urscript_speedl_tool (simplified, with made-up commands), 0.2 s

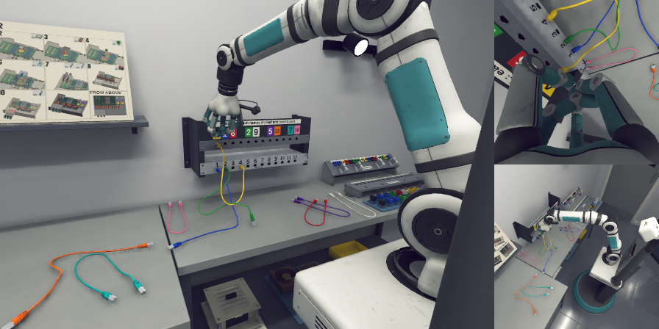R -84 140 867, -16 92 37, -91 0 -41, 22, tips 0 -19 133, -5 2 129, 11 15 133, -11 16 133, 21 7 106. Base. Camera 1308, 0 27 96, 100 -2 0

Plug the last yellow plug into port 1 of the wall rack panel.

speedl(in_tool([-0.089, -0.028, 0.084, 0.00, -0.06, 0.00]), a=5)
rq_move(220)
set_thumb([0.000, 0.000, 0.000])
set_index([-0.031, 0.010, -0.042])
set_middle([0.000, 0.000, 0.000])
set_ring([0.000, 0.000, 0.000])
set_little([-0.002, 0.000, -0.021])
set_base([0.000, 0.000, 0.00])
